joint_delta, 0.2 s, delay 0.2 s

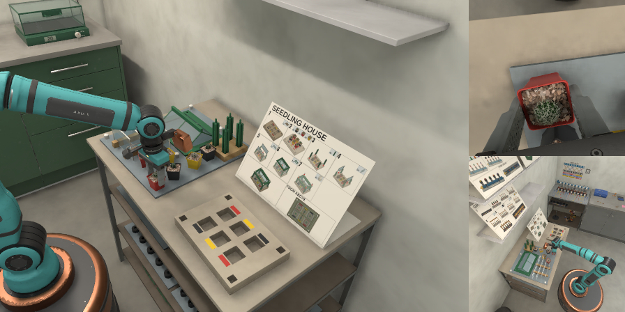R joints 29 -10 121 0 68 -29, 471 -232 50, 0 0 -100, 1 100 0, 49. Base. Camera -60 -1062 865, 60 54 -60, 69 -72 4

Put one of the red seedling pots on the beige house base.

R535502444500554472491
